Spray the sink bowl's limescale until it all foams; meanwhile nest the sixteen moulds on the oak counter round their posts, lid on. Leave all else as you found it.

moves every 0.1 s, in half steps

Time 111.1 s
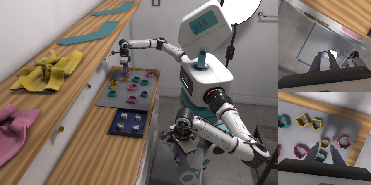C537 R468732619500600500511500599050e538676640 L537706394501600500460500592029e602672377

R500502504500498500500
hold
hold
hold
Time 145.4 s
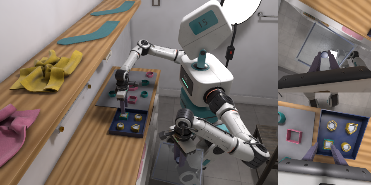C537 R470731516500600500482500402059e503652583 L537706394501600501460500592029e602671377

R547484621500490500500
R548498625502490499500
R548502625502490499500
R548500625501490497500
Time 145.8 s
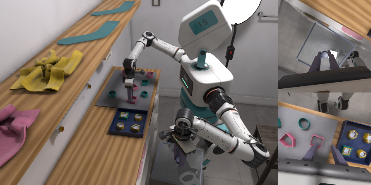C537 R480728542499600500489500401059e513651610 L537706394501600501460500592029e602672377

R549500627501490497500
R549502627502492499500e585526603
R549502627502492499500e594532595
R548502625501490497500
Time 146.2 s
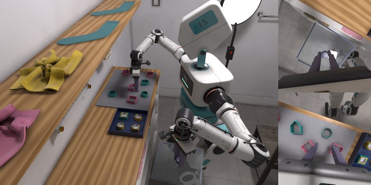C537 R490728569499600499496499400059e531657633 L537706394501600501460500592029e602671377

R548502625501490497500
R545506618502490499500
R540510605502492499500
R531516585504494498500
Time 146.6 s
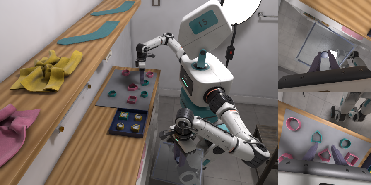C537 R500729594499600499503499400059e554670647 L537706394501600501460500592029e602671377

R522516558
R512512534
R506506515
hold
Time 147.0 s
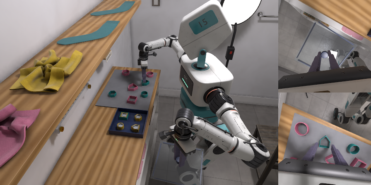C537 R503732603499600500504500400059e562675649 L537706394501600500460500592029e602671377

hold
hold
hold
R498520501500498500500
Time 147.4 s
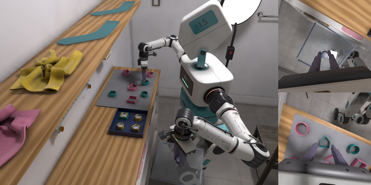C537 R503732603499600500504500400059e561675649 L537706394501600500460500592029e602671377

R498542501499498498500
R500546500
R500536500
R502520499
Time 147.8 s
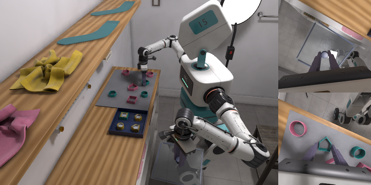C537 R503741603501600500505500400059e561676649 L537706394501600500460500592029e602671377

hold
hold
R500500500
hold
hold
R500500500500500500488
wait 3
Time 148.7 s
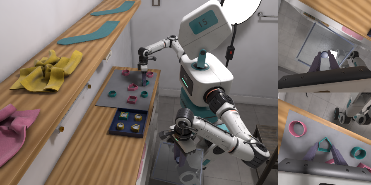C537 R503741603500600500505500400050e562676649 L537706394501600500460500592029e602671377

hold
hold
R500482500
R499450498500500500496
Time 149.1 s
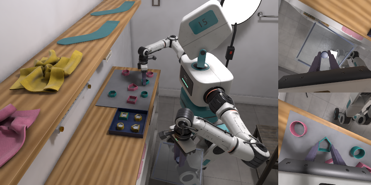C537 R503738603500600500505500400050e562676649 L537706394501600500460500592029e602671377

R496438480500488500500
R494450448500466500500
R491468428500450500500
R491484421500446500500e438454476
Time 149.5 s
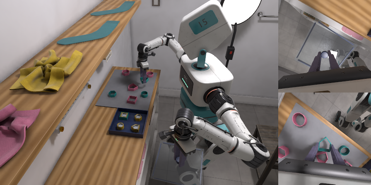C537 R502729591500600501532500405050e553670647 L537706394501600500460500592029e602671377

R492496419500446500500
R490498420498446501500
R491500421497446499500
R491500421497446499500
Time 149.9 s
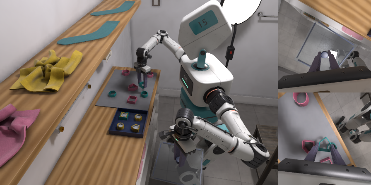C537 R500728573500600501567500426050e539661639 L537706394501600500460500592029e602672377

R490500420498446501500
R490500420498446501500e441468447
R490500420498446501500e444470443
R491500421498446501500e447478440
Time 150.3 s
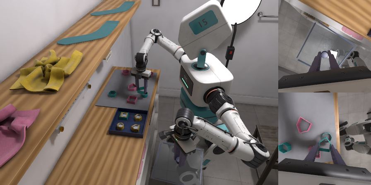C537 R498728556500600501591500460050e525654627 L537706394501600500460500592029e602671377

R491500421498446501500e450482437
R490500420498446501500e451488434
R490500420500446500500
R491500421500446500500
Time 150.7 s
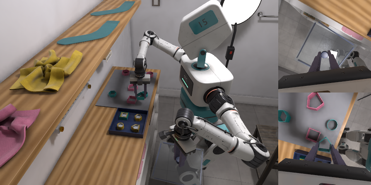C537 R496728538500600501600500500050e514651612 L537706394501600500460500592029e602671377

R491500421498446501500
R491498421497446499500
R490500420498446501500
R490500420498446501500e475500426
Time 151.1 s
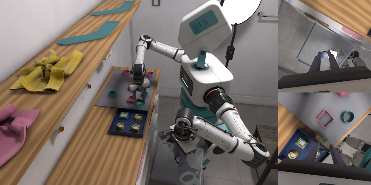C537 R494728521500600500592500540050e506652596 L537706394501600500460500592029e602671377

R491500421498446501500
R491500421498446501500
R489500422498446501500
R488500420500446500500
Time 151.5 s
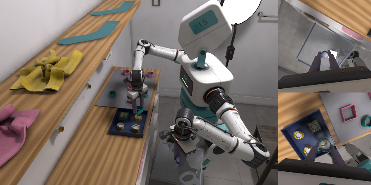C537 R492728505501600500572500570050e502653580 L537706394501600500460500592029e602671377

R491500421500446500500
R491502421498446501500
R491506426499450503500
R492512434499456503500
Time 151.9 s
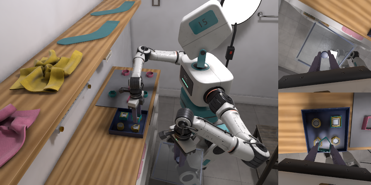C537 R490729487501600501535499594050e502657562 L537706394501600500460500592029e602671377

R494514448498466501500
R494512466498476501500
R497508482498486501500
R499504492
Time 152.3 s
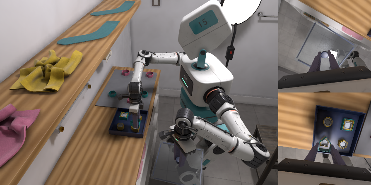C537 R489732480500600500520500598050e503660554 L537706394501600500460500592029e602671377

hold
hold
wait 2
R500514500
R498530501
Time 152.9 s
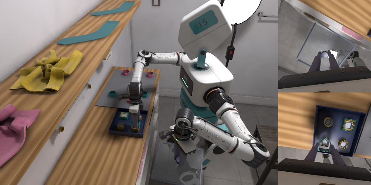C537 R489732480500600500520500598050e503661554 L537706394501600500460500592029e602671377

R500536500
R500532500
R500530500501500502500
R500528500
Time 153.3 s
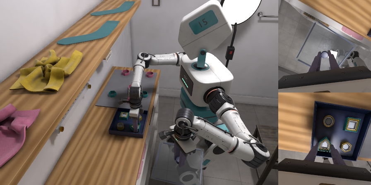C537 R489740480500600500520500598050e502664553 L537706394501600500460500592029e602671377

R500516500
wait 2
R500502500500500500510
R500502500500500500509
hold
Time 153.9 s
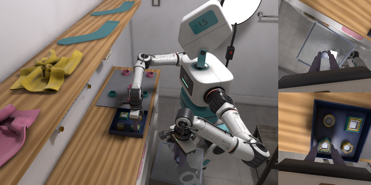C537 R489742480500600500520500598050e502665553 L537706394501600500460500592029e602671377

hold
hold
hold
R501482502
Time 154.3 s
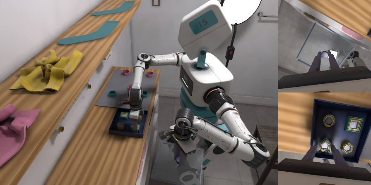C537 R489742480500600500520500598059e502665553 L537706394501600500460500592029e602671377

R502448504
R506432530500496500500e500456537
R515442576500492500500e494456578
R519464613499488498500e492470616
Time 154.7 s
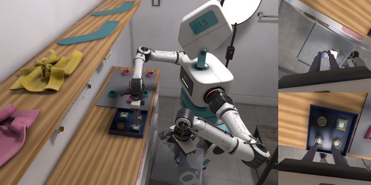C537 R491730491499600500516500599059e502658562 L537706394501600501460500592029e602671377

R521484628499488498500
R523496631501488497500
R523500631502486499500
R523500631502486499500
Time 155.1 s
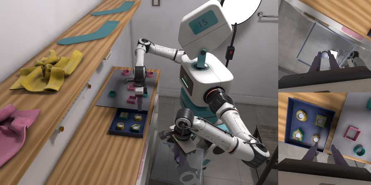C537 R495728519499600499506501600059e503656591 L537706394501600501460500592029e602671377

R523502631501486497500
R523502631501488497500e557508621
R523502633504488498500
R524504624504488498500
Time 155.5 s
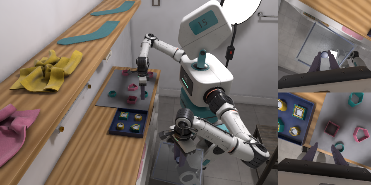C537 R500729547500600499497501600059e515658618 L537706394501600501460500592029e602672377

R520512609502488499500
R514516585502492499500
R510516561504494498500
R506512534
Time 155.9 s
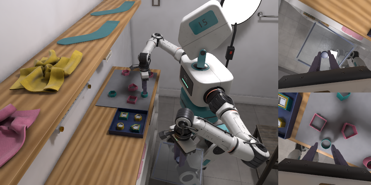C537 R503731563500600500491500600059e529664633 L537706394501600500460500592029e602672377

R502506514
hold
R500500500
hold
hold
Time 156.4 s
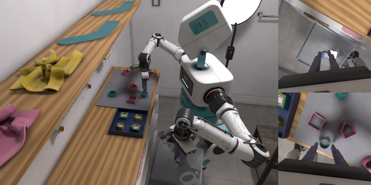C537 R503732564500600500491500600059e530665634 L537706394501600500460500592029e602672377

R500522500
R497542499498500501500
R498544501
R500536500e501504502
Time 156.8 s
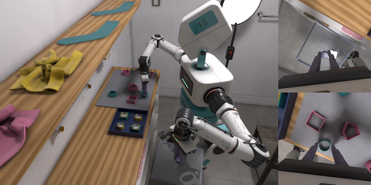C537 R503739564500600500491500600059e530667634 L537706394501600500460500592029e602672377

R500522500
hold
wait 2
R500500500500500500488
hold
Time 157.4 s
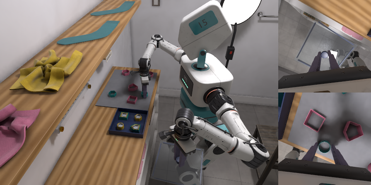C537 R503741564500600500491500600059e530667634 L537706394501600500460500592029e602672377

hold
hold
hold
hold
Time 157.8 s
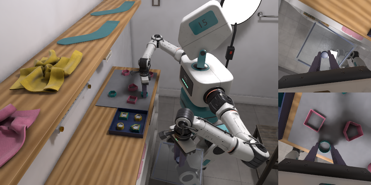C537 R503741564500600500491500600050e530667634 L537706394501600500460500592029e602672377

R499480498500500500496
R498446496
R485434469
R463446427
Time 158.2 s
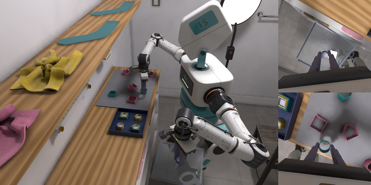C537 R500731559500600500491500600050e528664632 L537706394501600500460500592029e602672377

R446468392
R441488380e414474389
R439498380e428482385
R439500380498502501500e440492382
